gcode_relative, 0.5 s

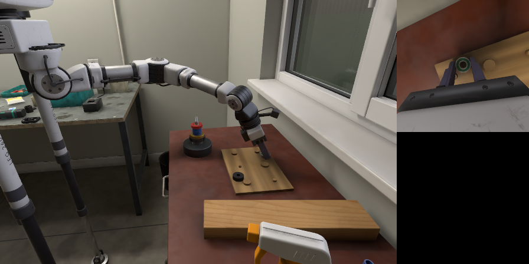R 927 -117 25, 44 -8 -89, -17 -99 1, 34. Base. Camera 616 -787 450, 10 90 -43, 99 -13 -3

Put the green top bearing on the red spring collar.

G91 G1 X-4.6 Y2.5 Z41.1 A0.0 B0.0 C0.3 S0.0
